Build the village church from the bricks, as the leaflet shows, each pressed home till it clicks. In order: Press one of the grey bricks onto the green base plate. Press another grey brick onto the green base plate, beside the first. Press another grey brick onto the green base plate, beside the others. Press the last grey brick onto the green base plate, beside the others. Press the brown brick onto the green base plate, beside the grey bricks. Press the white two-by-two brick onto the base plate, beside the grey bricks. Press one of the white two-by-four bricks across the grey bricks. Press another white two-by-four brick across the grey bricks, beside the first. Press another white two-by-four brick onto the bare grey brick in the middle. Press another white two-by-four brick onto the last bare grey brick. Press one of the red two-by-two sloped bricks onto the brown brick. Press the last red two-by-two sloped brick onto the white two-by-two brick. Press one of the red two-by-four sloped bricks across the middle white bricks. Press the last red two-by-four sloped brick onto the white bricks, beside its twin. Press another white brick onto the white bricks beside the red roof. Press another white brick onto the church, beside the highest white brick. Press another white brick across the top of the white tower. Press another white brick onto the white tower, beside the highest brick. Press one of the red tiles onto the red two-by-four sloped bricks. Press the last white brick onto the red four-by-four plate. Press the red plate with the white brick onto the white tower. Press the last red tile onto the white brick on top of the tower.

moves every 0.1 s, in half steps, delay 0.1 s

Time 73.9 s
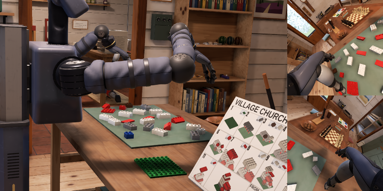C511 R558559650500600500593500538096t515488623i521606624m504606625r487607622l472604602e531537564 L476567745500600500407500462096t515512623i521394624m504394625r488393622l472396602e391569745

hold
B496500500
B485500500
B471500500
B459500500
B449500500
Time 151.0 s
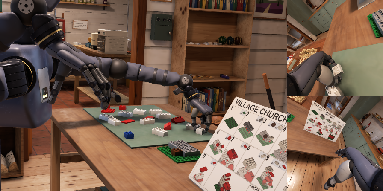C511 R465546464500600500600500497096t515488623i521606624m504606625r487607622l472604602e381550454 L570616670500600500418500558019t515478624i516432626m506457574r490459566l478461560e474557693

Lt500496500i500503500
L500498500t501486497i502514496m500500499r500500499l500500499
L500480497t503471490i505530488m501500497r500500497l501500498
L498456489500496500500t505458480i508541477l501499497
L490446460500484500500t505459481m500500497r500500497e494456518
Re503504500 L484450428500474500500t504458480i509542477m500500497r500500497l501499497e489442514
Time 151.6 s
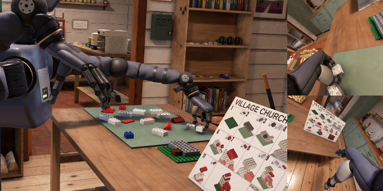C511 R465546464500600500600500497096t515488623i521606624m504606625r487607622l472604602e381550454 L570612669500600500418500557014t516474624i515434625m507457572r490459563l479461558e473555694

L478468403500466500500m500500497e498446503
L476486389499460502500t504459481m500500497r500500497l500500498
L477496382499456502500m500500497r500499497l500500498
L475498381500454500500
L475498378500454500500m500500497r500499497l500499498e535466431
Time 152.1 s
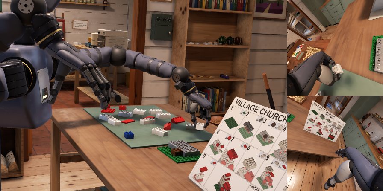C511 R465546464500600500600500497096t515488623i521606624m504606625r487607622l472604602e382550454 L564605644500600500404500528013t515473624i515433625m507457568r490459559l479460554e474542692

L474496375500454500500e538468413
L473496374500452500500e539476399
L473498374500452500500m500499498r500499499l500499499e536486387
L476500379498454499500
L478502387500458500500
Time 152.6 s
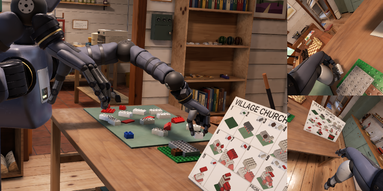C511 R465546464500600500600500497096t515488623i521606624m504606625r487607622l472604602e382550454 L557604610500600500401500486013t515473624i515433625m507456564r490458557l478459552e484535668

L481512410500466500500
L484524438499476502500
L491526468500486500500
L498520489
L500510500
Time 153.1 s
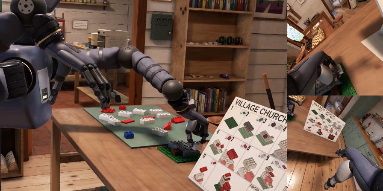C511 R465546463500600500600500497096t515488623i521606624m504606625r487607622l472604602e382550454 L552609589500600501409500459013t515473624i515433625m507456563r490458556l478458551e488540645

hold
L500500500
hold
hold
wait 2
L499512502498502499500e499498504
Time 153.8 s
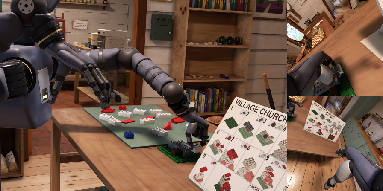C511 R465546464500600500600500497096t515488623i521606624m504606625r487607622l472604602e382550454 L553609589500600501409500459013t515473624i515433625m507456563r490458556l478458551e488540645

L498524503
L498526506
L497520508
L496514505
L499510502
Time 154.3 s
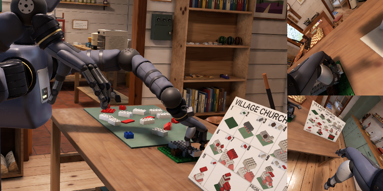C511 R465546464500600500600500497096t515488623i521606624m504606625r487607622l472604602e382550454 L552614590501600500408500460013t515473624i515433625m507456563r490458556l478458551e488541646

L500508500
L500506500
L500504500
hold
hold
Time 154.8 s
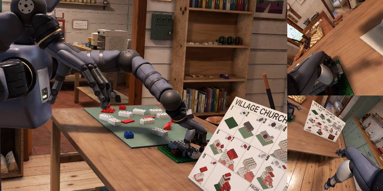C511 R465546464500600500600500497096t515488623i521606624m504606625r487607622l472604602e382550454 L552616590501600500408501460013t515473624i515433625m507456563r490458556l478458551e488542646

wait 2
L500510500
L500516500
L500522500
L500524500
hold
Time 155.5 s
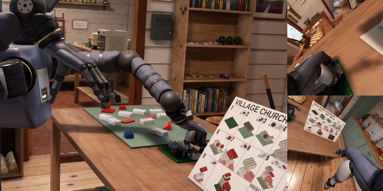C511 R464546464500600500600500497096t515488623i521606624m504606625r487607622l472604602e382550454 L552617590501600500408501460013t515473624i515433625m507456563r490458556l478458551e488543645

hold
L500512500
L499504502
L500502500
hold
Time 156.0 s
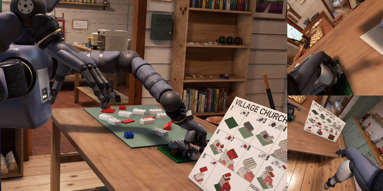C511 R465546464500600500600500497096t515488623i521606624m504606625r487607622l472604602e382550454 L552617590501600500408501460013t515473624i515433625m507456563r490458556l478458551e488543646

hold
L500502500t501478493i504524492
L500500500t500501500i500501500
Lt500501500i500498500
L499496502t500502500i500497500
L499478504500502500500t500503500i500497500
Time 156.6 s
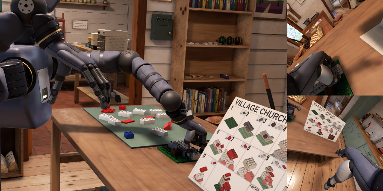C511 R465546464500600500600500497096t515488623i521606624m504606625r487607622l472604602e382550454 L552617590501600500408501460017t515475624i515431626m507456563r490458556l478458551e488543646

L503456512t500508500i500493500m500501503r500501502l500501501e496466515
L507446540499506502500t500515500i500485500m500500506r500501504l500502504
L510446573500512503500t500521500i500479500m500500506l500501503
L513466602500518500500t500521500i500479500m500500506r500501507l501501505
L515486622500522500500m500500505l501501504e474486616
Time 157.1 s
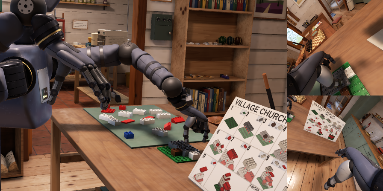C511 R465546463500600500600500497096t515488623i521606624m504606625r487607622l472604602e382550454 L554605601500600500406500466044t514493624i514412626m507456569r490459560l478460555e487536655

L515498629500522500500m500500504r500501505l501501504e467490613
L516496628500522500500i501499500e462500607
L516496628500524500500t501500500e458504599
L518496629500524500500l500500501e455506589
L515496629500522500500e455510579
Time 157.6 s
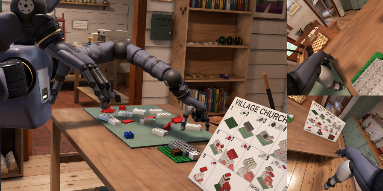C511 R465546464500600500600500497096t515488623i521606624m504606625r487607622l472604602e382550454 L558604639500600500401500489059t515503624i515403626m507456574r490460566l479461559e475535689

L516496628500522500500e454514570
L516498628500522500500m500500501e457518560
L517500626500522500500
L515502619500522500500
L513506608500520500500
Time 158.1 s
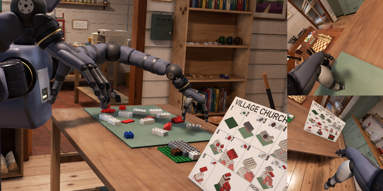C511 R465546464500600500600500497096t515488623i521606624m504606625r487607622l472604602e382550454 L562604669500600500400500508058t515503624i515403626m507456574r490460566l479461560e466539702

L509516580500514500500
L507526550501508498500
L505524524503504500500
L501516508502502501500
L498508499
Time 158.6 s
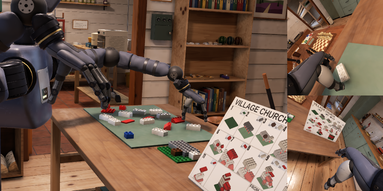C511 R465546464500600500600500497096t515488623i521606624m504606625r487607622l472604602e382550454 L564608685500600500401500517058t515503624i515403626m507456574r490460566l479461560e464546706

hold
L500500500
hold
L500502500t500495500i500503499
L497514498t500494500
L495526496500498500500t500494500i500504500e497502500
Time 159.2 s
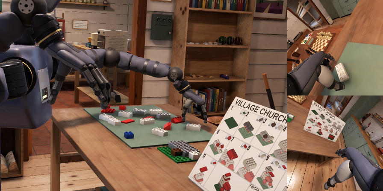C511 R465546464500600500600500497096t515488623i521606624m504606625r487607622l472604602e382550454 L564609685500600500401500517055t515501624i515405625m507456574r490460566l479461560e464546706

L497530498t500494500i500506500e502500497
L498526499t500494500i500507500e501508498
L500518500t500495500e501508498
L499510502t500495500i500506500
L500504500t500495500i500506500
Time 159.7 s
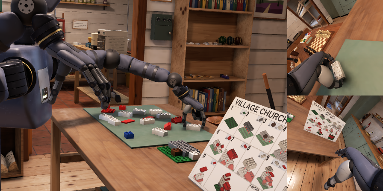C511 R465546464500600500600500497096t515488623i521606624m504606625r487607622l472604602e382550454 L564616685500600500401500516043t515492624i515413625m507456574r490460566l479461560e464548705

Li500506500
L500500500t500493500i500509500m500500499
Lt501475497i502525497m500500497r500500498l500500498
L500496500t503458490i504540490r500500497l501500497
L498480499t504454487i505544487m500500497
L496460492500504500500t504453486i505545486m500500497r500500497l501499497
